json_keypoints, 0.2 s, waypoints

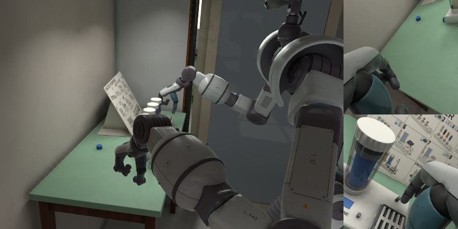R 596 -544 104, 0 0 -100, 100 4 0, 39, tips 21 17 153, 22 98 155, 9 54 93. L 561 251 134, 0 0 -100, -85 53 0, 18, tips 24 -31 133, 25 -86 136, 9 -54 93. Base. Camera 315 1028 663, 15 -93 -34, -98 -18 6
{"right": {"points": [595.4, -543.8, 224.0, 566.3, -544.6, 104.0, 625.1, -542.5, 104.1], "thumb": [21.4, 17.0, 153.2], "index": [21.6, 98.4, 154.7], "middle": [9.0, 54.0, 92.6]}, "left": {"points": [561.5, 250.6, 254.1, 545.3, 260.7, 134.1, 577.6, 240.4, 134.1], "thumb": [23.9, -31.3, 133.3], "index": [25.5, -85.7, 135.5], "middle": [8.9, -54.0, 92.9]}, "base": [0.0, 0.0, 0.000]}

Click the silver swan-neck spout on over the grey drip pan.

{"right": {"points": [595.4, -544.4, 223.2, 559.3, -545.5, 103.2, 631.9, -542.9, 103.3], "thumb": [21.4, 4.9, 154.2], "index": [24.6, 112.4, 155.7], "middle": [7.0, 58.0, 116.6]}, "left": {"points": [561.3, 250.0, 254.5, 546.1, 260.8, 134.4, 578.1, 240.7, 134.5], "thumb": [24.4, -31.2, 133.3], "index": [25.2, -85.1, 134.8], "middle": [8.9, -54.6, 92.1]}, "base": [-0.4, -0.2, 0.000]}
